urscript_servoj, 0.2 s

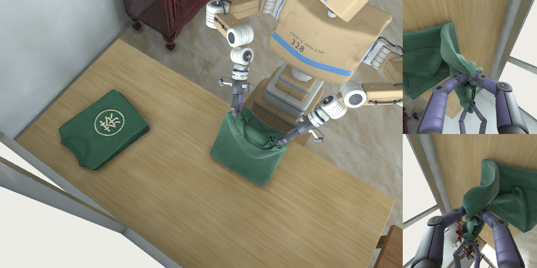R joints 107 26 -76 90 -70 -13 -36, 577 -100 1022, 62 38 -69, -74 1 -67, 1, tips 0 -11 144, 0 7 144. L joints 128 25 -112 94 -45 0 -23, 577 99 1021, 62 -38 -69, 74 0 67, 1, tips 0 11 144, 0 -7 144. Torso joints 383. Base. Camera 1112 95 2117, -33 -22 -92, -57 82 1
servoj([1.8737, 0.4541, -1.3351, 1.5643, -1.2254, -0.2343, -0.6252]) # right
rq_move(252) # right
set_thumb([0.000, -0.011, 0.144]) # right
set_index([0.000, 0.007, 0.144]) # right
servoj([2.2346, 0.4290, -1.9475, 1.6409, -0.7867, -0.0055, -0.3947]) # left
rq_move(253) # left
set_thumb([0.000, 0.011, 0.144]) # left
set_index([0.000, -0.007, 0.144]) # left
set_torso([0.383])
set_base([0.000, 0.000, 0.0000])

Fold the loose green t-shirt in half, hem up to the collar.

servoj([1.8650, 0.4672, -1.3338, 1.5936, -1.2260, -0.2440, -0.6133]) # right
rq_move(255) # right
set_thumb([0.000, 0.009, 0.133]) # right
set_index([0.000, -0.020, 0.128]) # right
servoj([2.2329, 0.4444, -1.9480, 1.6715, -0.7837, -0.0273, -0.3899]) # left
rq_move(255) # left
set_thumb([0.000, -0.009, 0.134]) # left
set_index([0.000, 0.022, 0.127]) # left
